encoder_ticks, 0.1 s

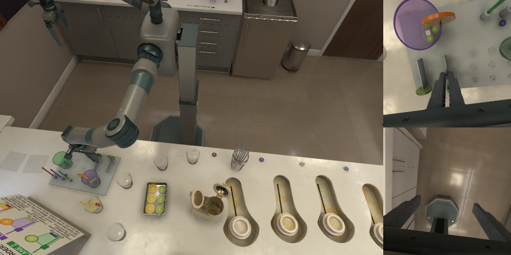R joints 112 12 -90 79 -70 98 -112, 621 1 396, 0 0 -100, 0 -100 0, 128. L joints 28 98 -55 112 88 -66 -79, 349 615 62, -7 0 -100, 99 -9 -7, 8. Torso joints 845. Base. Camera -222 1100 1202, 4 -55 -83, -100 -9 1
3321,2187,1020,2948,1255,3163,777,128,2362,3167,1424,3321,3047,1295,1151,8,845,0,0,2048

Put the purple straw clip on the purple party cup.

3321,2188,1020,2950,1255,3163,777,128,2372,3187,1439,3331,3068,1275,1143,7,845,0,0,2048
